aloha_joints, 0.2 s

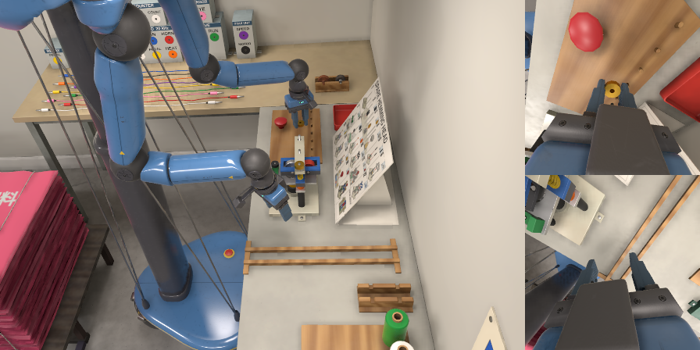R joints 0 -20 114 10 -83 -43, 354 -176 153, 19 18 -97, 68 -74 0, 60. L joints 18 1 81 0 -81 93, 410 326 66, 0 0 -100, 93 37 0, 28. Torso joints 834. Base. Camera 453 -1087 1175, -10 71 -69, 99 6 -9
[0.321, 0.009, 1.405, -0.002, -1.414, 1.626, 0.30, 0.002, -0.347, 1.984, 0.180, -1.445, -0.752, 0.64, 0.834, 0.000, 0.000, 0.000]

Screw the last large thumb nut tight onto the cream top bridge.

[0.224, -0.042, 1.579, -0.002, -1.537, 1.793, 0.18, 0.002, -0.347, 1.984, 0.180, -1.445, -0.752, 0.64, 0.834, 0.000, 0.000, 0.000]
